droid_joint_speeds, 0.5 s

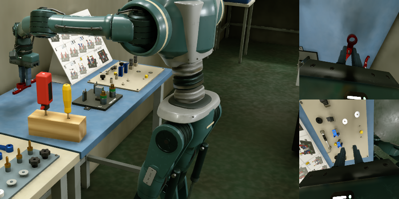R joints 101 65 -113 108 -89 77 -58, 428 -318 146, 0 1 -100, -98 -18 0, 24. L joints 91 28 -111 63 -81 72 -50, 584 223 97, 1 1 -100, 99 11 1, 16. Torso joints 483. Base. Camera -678 1374 734, 47 -79 -39, -85 -53 4

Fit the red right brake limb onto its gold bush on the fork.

[0.00, 0.00, 0.00, 0.00, 0.00, -0.01, 0.00, 0.79, 0.11, -0.09, -0.07, 0.71, -0.14, -0.09, 1.95, 1.00, 0.003, 0.000, 0.000, 0.000]
